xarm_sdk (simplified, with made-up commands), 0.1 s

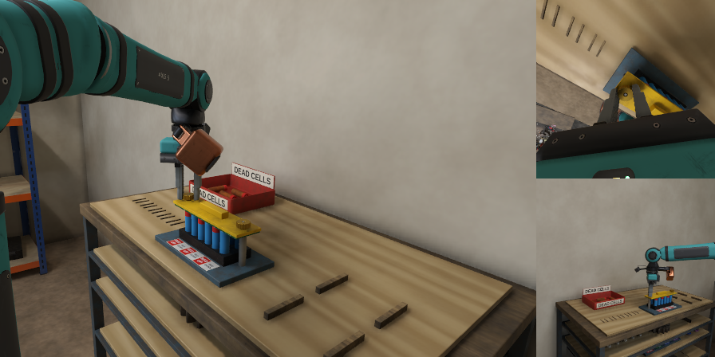R 602 7 114, 0 0 -100, 19 -98 0, 24. Base. Camera -169 -297 377, 95 16 -26, 18 -98 5
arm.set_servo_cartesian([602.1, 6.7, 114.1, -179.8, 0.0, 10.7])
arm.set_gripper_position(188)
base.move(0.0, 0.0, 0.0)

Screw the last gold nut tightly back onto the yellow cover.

arm.set_servo_cartesian([602.3, 6.2, 114.0, -179.8, 0.1, 21.2])
arm.set_gripper_position(273)
base.move(0.0, 0.1, 0.0)
